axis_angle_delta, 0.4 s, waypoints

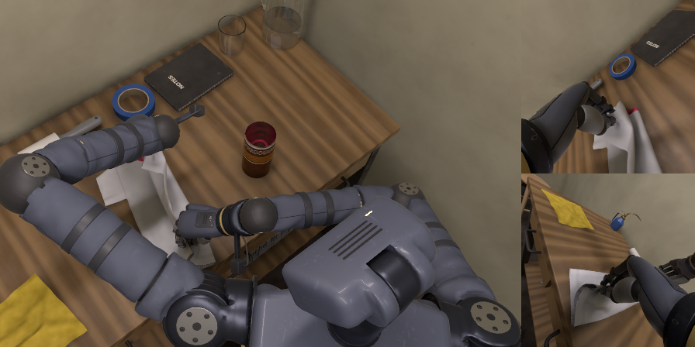R 297 286 81, 7 21 -98, 3 98 21, 0, tips 16 41 125, 23 54 126, 3 48 126, -13 47 122, -28 49 109. L 518 412 105, 0 1 -100, -72 -69 -1, 0, tips 14 -36 124, 22 -48 125, 4 -42 123, -13 -47 121, -28 -49 109. Camera -178 184 1200, 51 -4 -86, 7 -99 9

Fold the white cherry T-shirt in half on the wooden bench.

right thumb: 0.2 2.0 -0.8; index: -0.2 -1.3 -0.5; middle: 0.1 -0.6 -0.3; ring: 0.0 0.0 0.0; little: 0.0 0.0 0.0
left position: 0.1 -0.2 0.0; rotation: -0.79 -0.58 -0.17 0.1; thumb: 0.3 -1.6 -0.6; index: -0.2 1.0 -0.5; middle: 0.0 0.0 -0.1; ring: 0.0 0.0 0.0; little: 0.0 0.0 0.0
